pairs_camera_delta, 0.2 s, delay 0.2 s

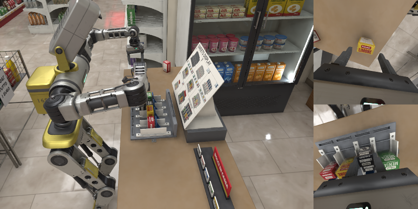R -80 -15 1246, 1 79 61, -9 -60 79, 40. L -142 -290 1551, 1 79 61, -95 20 -25, 78. Base. Camera 844, -1 -79 -61

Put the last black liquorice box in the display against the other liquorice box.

R: position x=+1 y=+7 z=+5 rotation rx=+0.0 ry=+0.1 rz=+0.0 grip=-6 | base forward=+0 left=+0 turn_left=+0.0
